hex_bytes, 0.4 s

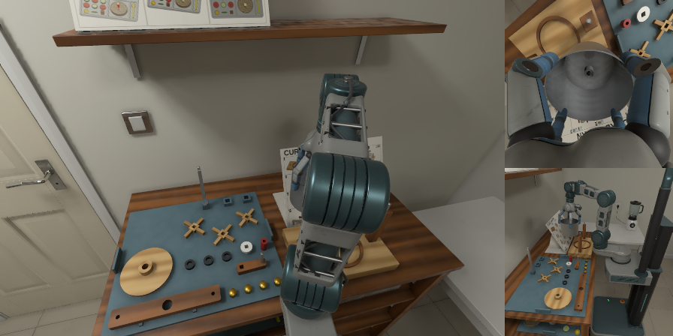R 193 430 512, 2 100 7, -49 -5 87, 138, tips 0 -78 158, 79 0 158, 0 79 158, -78 0 158. Base. Head -13 38. Camera 708, 0 62 79, 100 0 0

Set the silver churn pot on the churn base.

65E4709EA80B7F09303B6800800800800800800800800800800800800800800800800800
